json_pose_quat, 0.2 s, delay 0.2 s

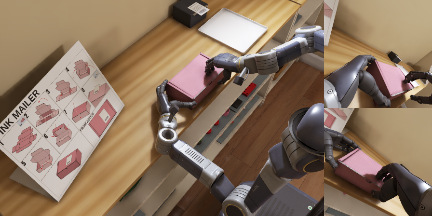R 483 -65 869, 27 0 -96, 96 -1 27, 39, tips 15 20 124, 21 73 125, 4 76 126, -13 74 122, -27 75 109. L 548 66 851, -5 -97 -22, -100 6 -6, 96, tips 15 22 118, 22 -115 119, 4 -112 122, -13 -110 120, -29 -106 101. Base. Camera 87 763 1816, 38 -49 -79, -78 -63 1
{"right": {"position": [0.483, -0.065, 0.869], "rotation": [0.095, 0.705, 0.696, 0.097], "gripper": 0.039, "thumb": [0.015, 0.020, 0.124], "index": [0.021, 0.073, 0.125], "middle": [0.004, 0.076, 0.126], "ring": [-0.013, 0.074, 0.122], "little": [-0.027, 0.075, 0.109]}, "left": {"position": [0.548, 0.066, 0.851], "rotation": [0.439, 0.523, -0.581, 0.444], "gripper": 0.096, "thumb": [0.015, 0.022, 0.118], "index": [0.022, -0.115, 0.119], "middle": [0.004, -0.112, 0.122], "ring": [-0.013, -0.110, 0.120], "little": [-0.029, -0.106, 0.101]}, "base": [0.000, 0.000, 0.000]}

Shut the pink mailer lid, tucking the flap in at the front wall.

{"right": {"position": [0.480, -0.066, 0.879], "rotation": [0.092, 0.705, 0.697, 0.095], "gripper": 0.036, "middle": [0.004, 0.068, 0.124], "little": [-0.027, 0.076, 0.109]}, "left": {"rotation": [0.438, 0.524, -0.580, 0.443], "thumb": [0.014, 0.022, 0.118], "index": [0.022, -0.115, 0.120], "middle": [0.004, -0.112, 0.123], "ring": [-0.013, -0.110, 0.121], "little": [-0.028, -0.106, 0.101]}}
